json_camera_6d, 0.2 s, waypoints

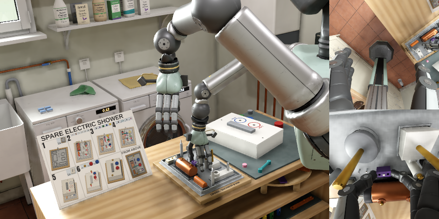R 133 225 1655, -8 96 27, 53 27 -81, 26, tips 0 -23 144, 23 78 145, 0 20 146, -23 83 144. L 23 22 1157, 7 92 38, 23 -39 89, 126, tips 0 76 145, 23 -74 147, 0 -74 147, -23 -74 147. Base. Camera 903, -6 -92 -38
{"right": {"position": [0.133, 0.225, 1.655], "rotation": [0.846, -0.073, 0.529, 0.527, 0.270, -0.806], "gripper": 0.026, "thumb": [0.000, -0.023, 0.144], "index": [0.023, 0.078, 0.145], "middle": [0.000, 0.020, 0.146], "ring": [-0.023, 0.083, 0.144]}, "left": {"position": [0.023, 0.022, 1.157], "rotation": [-0.971, -0.029, 0.239, 0.231, -0.386, 0.893], "gripper": 0.126, "thumb": [0.000, 0.076, 0.145], "index": [0.023, -0.074, 0.147], "middle": [0.000, -0.074, 0.147], "ring": [-0.023, -0.074, 0.147]}, "base": [0.000, 0.000, 0.000]}

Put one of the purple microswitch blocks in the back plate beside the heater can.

{"right": {"position": [0.132, 0.226, 1.656], "rotation": [0.851, -0.073, 0.520, 0.519, 0.269, -0.811], "gripper": 0.011, "thumb": [0.000, -0.018, 0.143], "index": [0.023, 0.077, 0.145], "middle": [0.000, 0.012, 0.144], "ring": [-0.023, 0.088, 0.140]}, "left": {"position": [0.023, 0.022, 1.157], "rotation": [-0.971, -0.030, 0.238, 0.231, -0.387, 0.893], "gripper": 0.126, "thumb": [0.000, 0.076, 0.145], "index": [0.023, -0.074, 0.147], "middle": [0.000, -0.074, 0.147], "ring": [-0.023, -0.074, 0.147]}, "base": [0.000, 0.000, 0.000]}
